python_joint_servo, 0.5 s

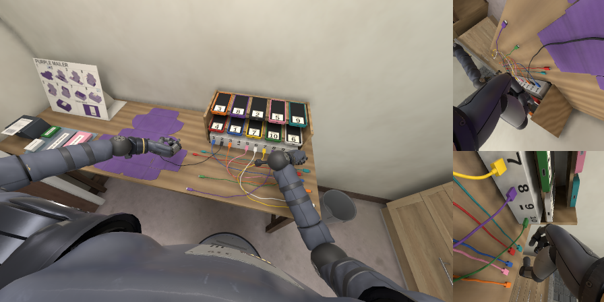R joints 16 8 -33 97 -36 -94 20, 518 -216 62, -7 -63 -77, 99 -13 1, 15, tips 17 26 106, 17 67 108, 6 43 74, -10 40 66, -22 39 60. L joints 0 80 -34 104 -27 25 -28, 488 336 133, 94 -27 -20, 34 78 53, 0, tips 21 -44 81, 17 -48 125, 6 -44 75, -10 -40 66, -22 -39 60. Torso joints 767. Base. Head 14 55. Camera 120 18 667, 56 14 -82, 24 -97 0
right.servo_j([0.275, 0.144, -0.578, 1.695, -0.631, -1.634, 0.341])
right.gripper.move(0.015)
right.move_thumb(0.017, 0.026, 0.106)
right.move_index(0.017, 0.067, 0.108)
right.move_middle(0.006, 0.043, 0.074)
right.move_ring(-0.010, 0.040, 0.066)
right.move_little(-0.022, 0.039, 0.060)
left.servo_j([0.003, 1.393, -0.594, 1.823, -0.470, 0.430, -0.485])
left.gripper.move(0.000)
left.move_thumb(0.021, -0.044, 0.081)
left.move_index(0.017, -0.048, 0.125)
left.move_middle(0.006, -0.044, 0.075)
left.move_ring(-0.010, -0.040, 0.066)
left.move_little(-0.022, -0.039, 0.060)
torso.move(0.767)
base.move(0.000, 0.000, 0.000)
head.move(0.241, 0.960)

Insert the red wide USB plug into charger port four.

right.servo_j([0.263, 0.121, -0.500, 1.578, -0.682, -1.596, 0.541])
right.move_thumb(0.017, 0.025, 0.106)
right.move_index(0.017, 0.068, 0.107)
right.move_little(-0.021, 0.038, 0.059)
left.servo_j([0.002, 1.393, -0.593, 1.823, -0.469, 0.430, -0.486])
left.move_middle(0.006, -0.044, 0.074)
left.move_little(-0.022, -0.038, 0.060)
head.move(0.243, 0.959)
